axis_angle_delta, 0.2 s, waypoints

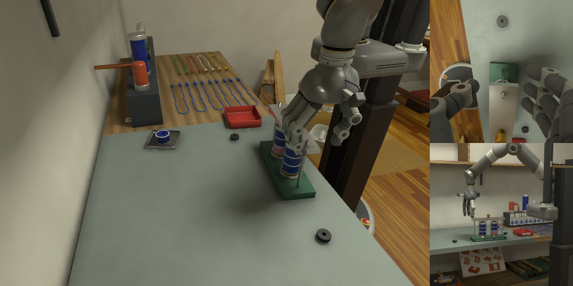R 436 453 203, 0 1 -100, 99 -12 0, 71, tips 0 -48 176, 30 46 178, 0 46 178, -30 46 178. Base. Camera 781 907 548, -19 -81 -56, -97 23 -1

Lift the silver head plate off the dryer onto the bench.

position: -0.4 -6.6 0.4; rotation: -0.92 0.40 0.00 0.7; gripper: 7.1; index: 0.0 0.0 0.0; middle: 0.0 0.0 0.0; ring: 0.0 0.0 0.0
base: 0.0 0.0 0.0
